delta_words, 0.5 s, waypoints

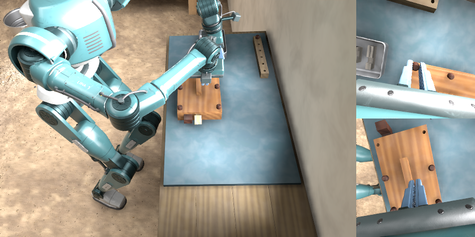R 52 839 850, 0 94 34, 100 1 -1, 3. L 118 842 992, 26 97 0, -1 0 -100, 15. Base. Camera 1756, -4 77 63, 100 5 0

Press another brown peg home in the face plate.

R right 0 tipright 1 open 4 L left 19 down 12 near 16 tipnear 1 close 8 B499499500
